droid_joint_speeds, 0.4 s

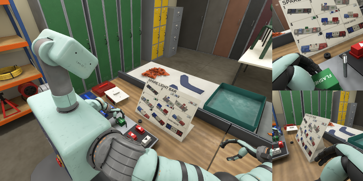R joints 42 62 -17 41 163 -131 7, 440 -452 215, -45 54 -71, 77 64 0, 49, tips 12 8 105, 18 70 106, 3 70 105. L joints -1 49 -33 131 39 -60 81, 329 151 69, -1 -50 -87, -100 0 1, 35, tips 12 -13 105, 18 -60 105, 3 -61 105. Torso joints 355. Base. Camera -92 -409 806, 59 57 -57, 69 -72 -1

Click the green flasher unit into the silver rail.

[0.00, 0.00, 0.00, 0.00, 0.00, 0.00, 0.00, 0.39, 0.000, 0.000, 0.000, 0.000, 0.000, 0.000, 0.000, 0.000, 0.000, -0.01, -0.02, -0.02, -0.04, -0.03, 0.04, -0.02, 0.75, 0.000, 0.000, 0.000, 0.000, 0.000, 0.000, 0.000, 0.000, 0.000, 0.000, 0.000, 0.000, 0.000]
